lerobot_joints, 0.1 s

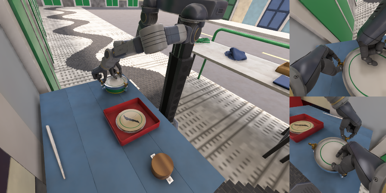R joints 80 35 -107 113 46 -55 23, 392 -62 66, -15 44 -89, 94 34 1, 12, tips 19 27 123, 17 65 124, 6 43 73, -10 41 65, -21 40 58. L joints 18 91 -119 84 74 -27 31, 515 -26 81, -1 0 -100, -65 76 0, 7, tips 15 -32 124, 15 -63 126, 7 -44 68, -10 -41 60, -22 -40 55. Torso joints 649. Base. Camera 639 747 577, -40 -66 -64, -88 47 7
{"right_j1.pos": 80.0, "right_j2.pos": 34.9, "right_j3.pos": -107.1, "right_j4.pos": 112.7, "right_j5.pos": 46.3, "right_j6.pos": -55.5, "right_j7.pos": 22.9, "right_grip.pos": 13, "right_thumb_x.pos": 19.3, "right_thumb_y.pos": 26.8, "right_thumb_z.pos": 123.3, "right_index_x.pos": 16.8, "right_index_y.pos": 65.2, "right_index_z.pos": 123.8, "right_middle_x.pos": 6.2, "right_middle_y.pos": 43.2, "right_middle_z.pos": 73.0, "right_ring_x.pos": -9.6, "right_ring_y.pos": 40.7, "right_ring_z.pos": 64.9, "right_little_x.pos": -21.2, "right_little_y.pos": 39.6, "right_little_z.pos": 58.0, "left_j1.pos": 17.7, "left_j2.pos": 90.7, "left_j3.pos": -118.6, "left_j4.pos": 84.1, "left_j5.pos": 73.7, "left_j6.pos": -27.3, "left_j7.pos": 30.8, "left_grip.pos": 7, "left_thumb_x.pos": 14.9, "left_thumb_y.pos": -32.3, "left_thumb_z.pos": 124.3, "left_index_x.pos": 15.1, "left_index_y.pos": -63.5, "left_index_z.pos": 125.6, "left_middle_x.pos": 6.7, "left_middle_y.pos": -44.1, "left_middle_z.pos": 68.2, "left_ring_x.pos": -9.9, "left_ring_y.pos": -40.9, "left_ring_z.pos": 60.3, "left_little_x.pos": -21.8, "left_little_y.pos": -40.0, "left_little_z.pos": 54.8, "t1.pos": 649.4, "forward.pos": 0.0, "left.pos": 0.0, "turn_left.pos": 0.0}

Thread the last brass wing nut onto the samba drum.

{"right_j1.pos": 80.2, "right_j2.pos": 34.6, "right_j3.pos": -108.0, "right_j4.pos": 111.7, "right_j5.pos": 45.5, "right_j6.pos": -55.1, "right_j7.pos": 22.6, "right_grip.pos": 24, "right_thumb_x.pos": 15.6, "right_thumb_y.pos": 20.7, "right_thumb_z.pos": 124.3, "right_index_x.pos": 15.5, "right_index_y.pos": 72.9, "right_index_z.pos": 125.5, "right_middle_x.pos": 6.2, "right_middle_y.pos": 43.2, "right_middle_z.pos": 73.2, "right_ring_x.pos": -9.7, "right_ring_y.pos": 40.7, "right_ring_z.pos": 65.0, "right_little_x.pos": -21.0, "right_little_y.pos": 39.6, "right_little_z.pos": 58.0, "left_j1.pos": 19.2, "left_j2.pos": 88.2, "left_j3.pos": -115.3, "left_j4.pos": 79.6, "left_j5.pos": 94.6, "left_j6.pos": -28.1, "left_j7.pos": -2.1, "left_grip.pos": 5, "left_thumb_x.pos": 14.4, "left_thumb_y.pos": -33.0, "left_thumb_z.pos": 124.4, "left_index_x.pos": 15.2, "left_index_y.pos": -60.5, "left_index_z.pos": 124.8, "left_middle_x.pos": 6.7, "left_middle_y.pos": -44.2, "left_middle_z.pos": 68.5, "left_ring_x.pos": -9.9, "left_ring_y.pos": -40.8, "left_ring_z.pos": 60.3, "left_little_x.pos": -21.0, "left_little_y.pos": -39.9, "left_little_z.pos": 54.1, "t1.pos": 648.6, "forward.pos": 0.0, "left.pos": 0.1, "turn_left.pos": 0.0}
